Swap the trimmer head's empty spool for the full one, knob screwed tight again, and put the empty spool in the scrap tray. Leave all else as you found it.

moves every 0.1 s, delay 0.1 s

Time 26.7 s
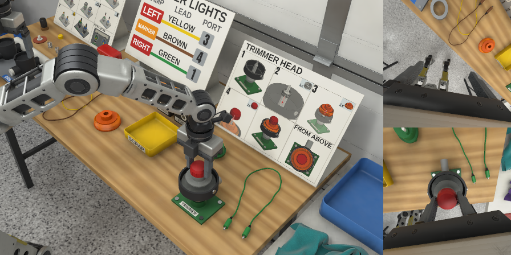C542 R505708441500600500579500438045e444618426 L365671524500600500597500475110e294630524

R500499500500476500490
R500499500500458500490
R500499500500449500490
R500499500500446500500
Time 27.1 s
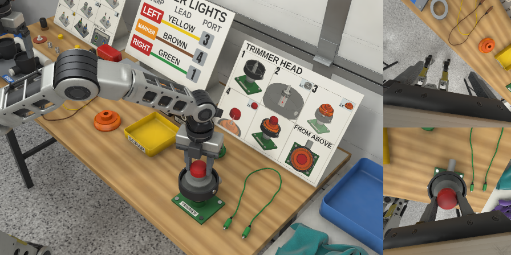C542 R505708441500600500598500478045e444619423 L365671524500600500597500475110e294630524

R500499500501445500500
R500499500501445500500
R500499500500446500500
R500499500500446500500
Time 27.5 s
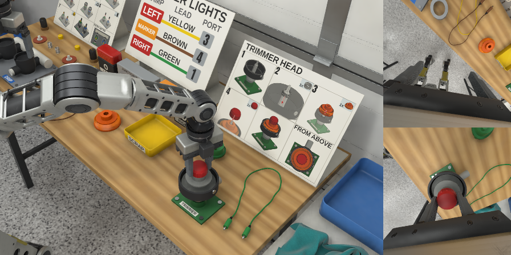C542 R505708441500600500582500558045e445622416 L365671524500600500597500475110e294630524

R500499500501446500500
R500499500500446500500
R500499500500445500500
R500499500501445500500
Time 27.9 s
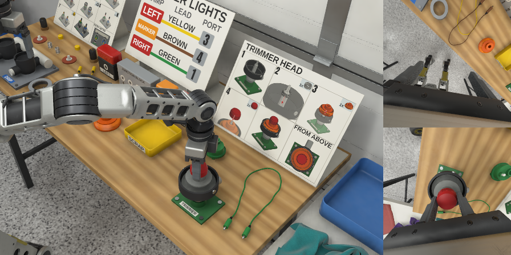C542 R505708441500600500513500599045e445626411 L365671524500600500597500475110e294630524

R500499500500446500500
R500499500500446500500
R500499500500445500500
R500499500500445500500
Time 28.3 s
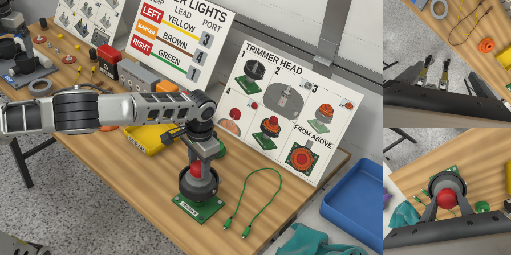C542 R505708441500600500435500576045e446629407 L365671524500600500597500475110e294630524

R500499500500446501500
R500500500500446501500
R500500500500445500500
R500499500500445500500
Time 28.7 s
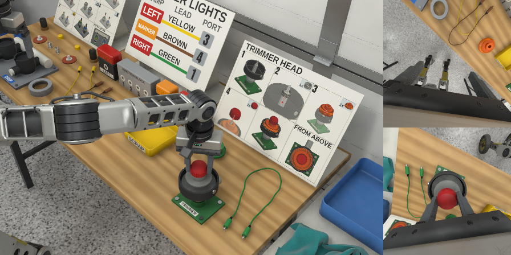C542 R505708441500600500400500503045e446633404 L365671524500600500597500475110e294630524

R500499500500446501500
R500499500500446500500
R500499500500445500500
R500499500500445500500
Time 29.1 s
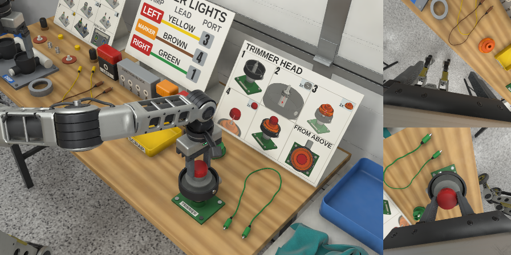C542 R505708441500600500430500429045e446635402 L365671524500600500597500475110e294630524

R500499500500446500500
R500499500500449500500
R500499500500468500500
hold
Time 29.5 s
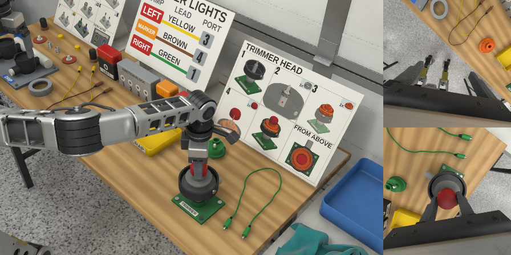C542 R505708441500600500499500400045e447637401 L365671524500600500597500475110e294630524

hold
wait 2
R500500500500501500514
R500500500500505500511
R500500500500523500500
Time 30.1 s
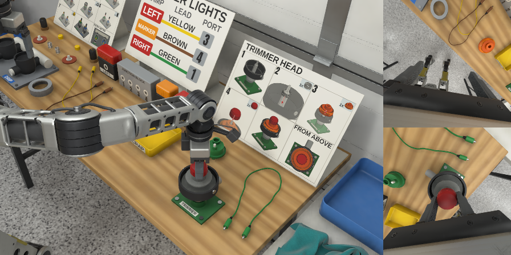C542 R505708441500600500502500400047e447638401 L365671524500600500597500475110e294630524

R500500500500542500500
R499500500500552500500
R499500500500554500500e500497501
R500500500500554500500
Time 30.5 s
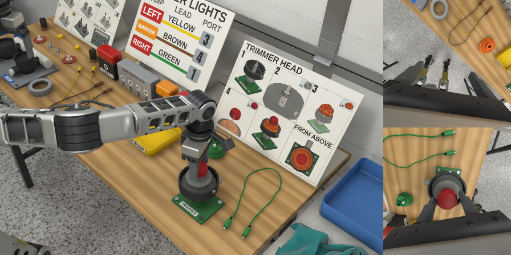C542 R505708441500600500450500413056e446636402 L365671524500600500597500475110e294630524

R500500500500554501500
R500499500500555500500
R500500500500555500500
R500500500500554500500
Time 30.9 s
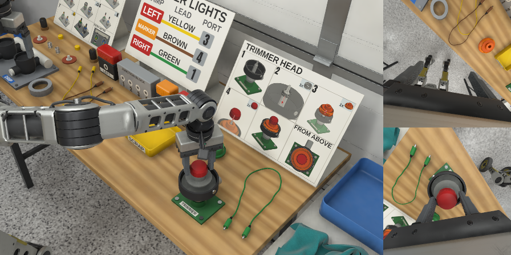C542 R505708441500600500402500479056e446634403 L365671524500600500597500475110e294630524

R501500500500554500500
R500500500500555500500
R500500500500555500500
R500500500500554500500
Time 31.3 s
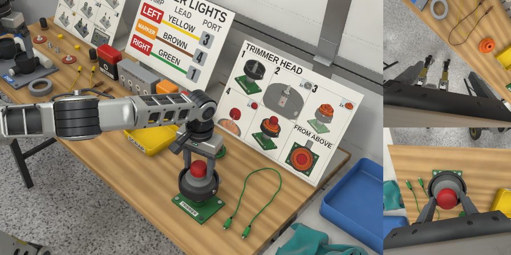C542 R505708441500600500418500558056e446631405 L365671524500600500597500475110e294630524

R500500500500554500500
R500499500500554500500
R500499500500554500500
R500500500500554500500
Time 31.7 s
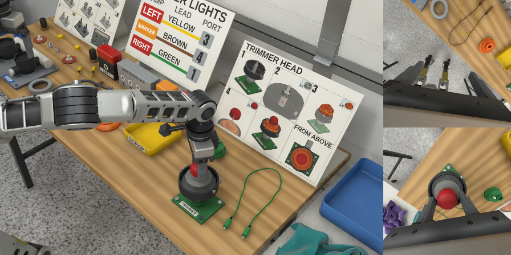C542 R505708441500600500487500599056e446627409 L365671524500600500597500475110e294630524

R500500500499555500500
R500500500500555500500
R500500500500554500500
R500500499500554500500
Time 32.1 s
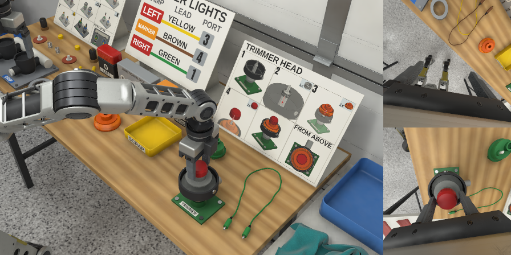C542 R505707441500600500565500576056e445623413 L365671524500600500597500475110e294630524

R500500500500554500500
R500500500500554500500e499494512
R500500500500554500500
R500500500500554500500
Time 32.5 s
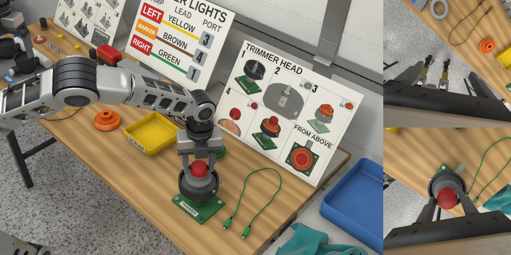C542 R505708441500600500600500503056e444620419 L365671524500600500597500475110e294630524

R500500500500551500500
R500500500500532500500
hold
hold
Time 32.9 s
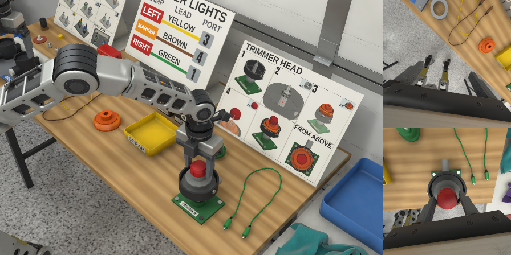C542 R505708441500600500579500439056e444617425 L365671524500600500597500475110e294630524

hold
R500500500500499500460
R500500500500494500460
R500500500500476500460
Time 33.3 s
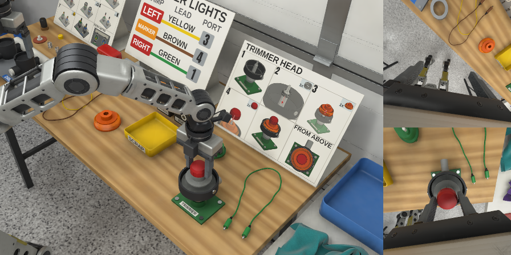C542 R505708441500600500580500440045e444617425 L365671524500600500597500475110e294630524

R500500500500457500490
R500500500500449500490
R500500500500446500490
R500500500500445500500
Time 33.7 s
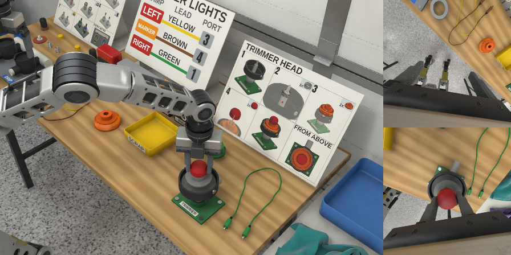C542 R505708441500600500600500499044e444619420 L365671524500600500597500475110e294630524

R500500500500446500500
R500500500500446500500
R500500500500445500500
R500500500500445500500
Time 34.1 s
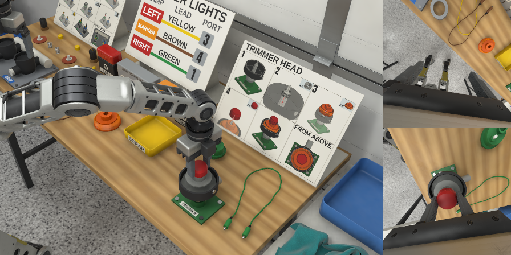C542 R505708441500600500568500574044e445623414 L365671524500600500597500475110e294630524

R499500500500446500500
R499500500500446500500
R499500500500445500500
R500500500500445500500
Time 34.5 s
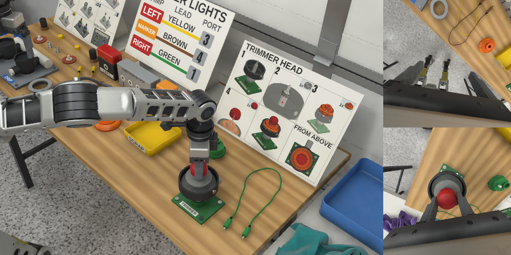C542 R505707441500600500491500600044e445626409 L365671524500600500597500475110e294630524

R500500500500445500500
R500500500500445500500
R499500500500446500500
R500500500500446500500
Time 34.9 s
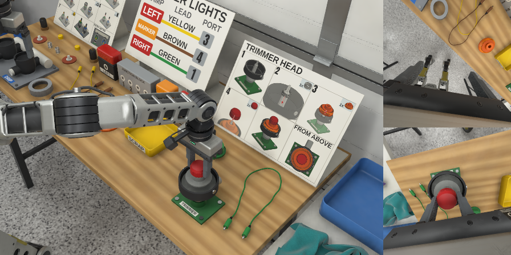C542 R505707441500600500420500560044e446630406 L365671524500600500597500475110e294630524

R500500500500445500500
R500500500500445500500
R500500500500445500500
R500500500500445500500
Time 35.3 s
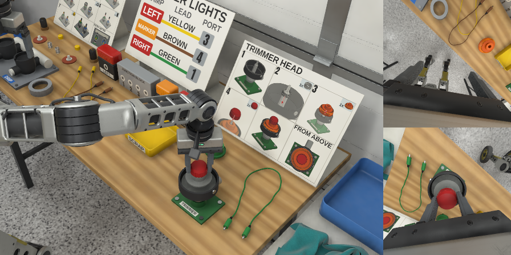C542 R505707441500600500402500481044e446633404 L365671524500600500597500475110e294630524

R500500500500446500500
R500500500500446500500
R500500500500449500500
R500500500500468500500
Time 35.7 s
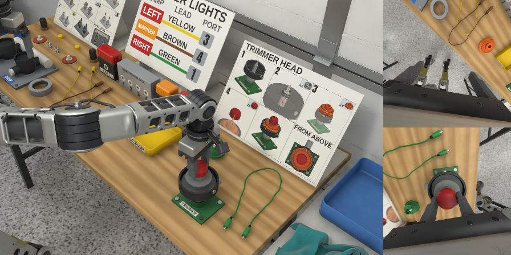C542 R505707441500600500447500415044e447636402 L365671524500600500597500475110e294630524

R500500500500489500500
hold
hold
R500500500500501500514
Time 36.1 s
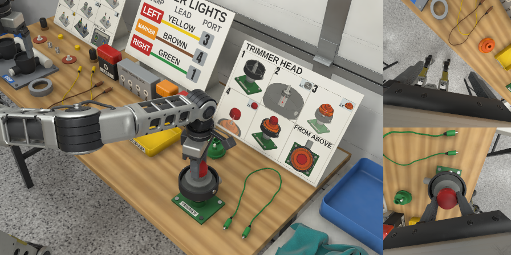C542 R505707441500600500464500407044e447636402 L365671524500600500597500475110e294630524

R500500500500505500512
R500500500500523500500
R500500500500541500500e500500500
R500499500500549500500
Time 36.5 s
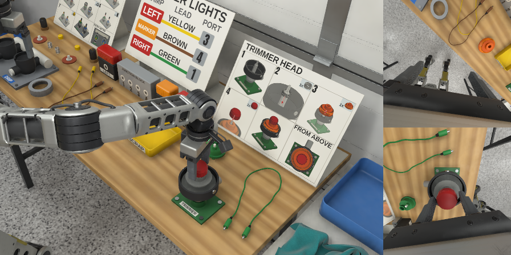C542 R505707441500600500442500418056e447636402 L365671524500600500597500475110e294630524

R500500500500552500500
R500500500500553500500
R500500500500552500500
R500500500500552499500
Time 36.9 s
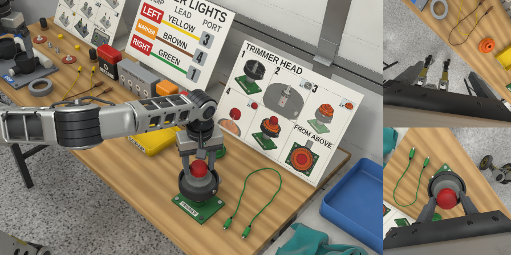C542 R505707441499600500401499483056e447635403 L365671524500600500597500475110e294630524

R500500500500549500500
R500500500500530500500
R500500500500510500500
hold
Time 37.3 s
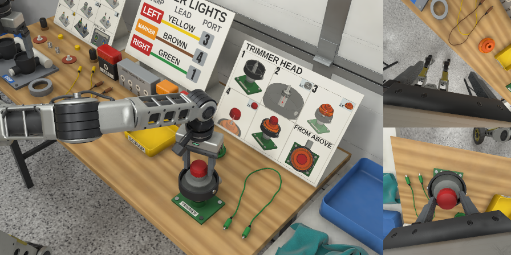C542 R505707441500600500408500539056e446632404 L365671524500600500597500475110e294630524

R500499500500500500500
hold
R500500500500500500460
R500500499500499500460
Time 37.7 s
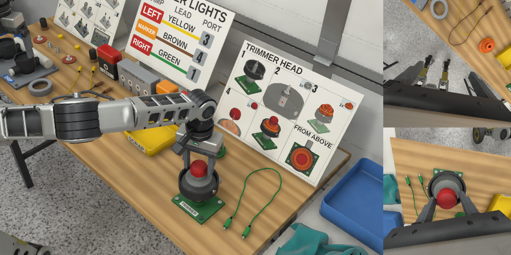C542 R505707441500600500408500539056e446632404 L365671524500600500597500475110e294630524

R500500500500494500460
R500500500500477500490
R500499500500459500490
R500498500500451500490
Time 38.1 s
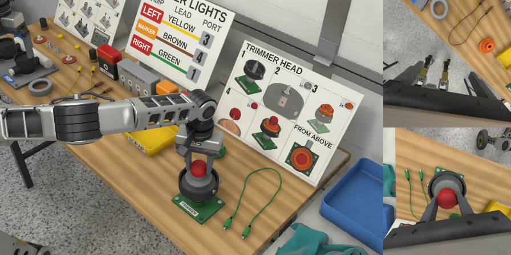C542 R505707441500600500401500515044e446633404 L365671524500600500597500475110e294630524

R500498500500448500500
R500498500500448500500
R500497500500448500500
R499498500500448500500
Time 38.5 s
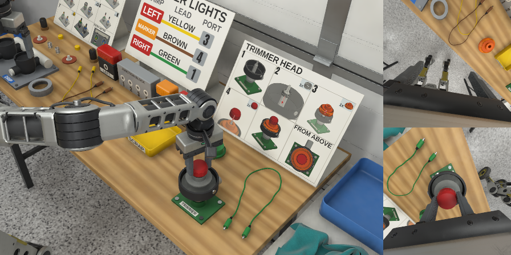C542 R505707441500600500419500441044e446635402 L365671524500600500597500475110e294630524

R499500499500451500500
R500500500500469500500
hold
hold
